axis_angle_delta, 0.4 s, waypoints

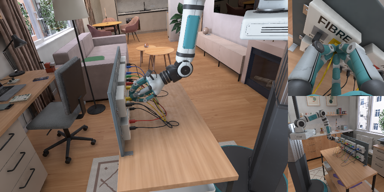R 550 452 1031, 76 49 -42, 41 -87 -28, 11, tips 0 -13 145, 11 -3 145, 6 10 145, -8 13 146, -15 -5 146. Base. Camera 145 1029 1410, 45 -75 -48, -88 -47 -9

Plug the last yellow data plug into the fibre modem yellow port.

position: -0.3 -0.3 0.3; rotation: 0.67 -0.72 -0.18 0.7; gripper: 1.2; thumb: 0.0 -0.3 0.1; index: 0.3 -0.1 0.1; middle: 0.2 0.2 0.1; ring: -0.1 -0.1 0.0; little: 0.0 0.0 -0.1
base: 0.0 0.0 0.0
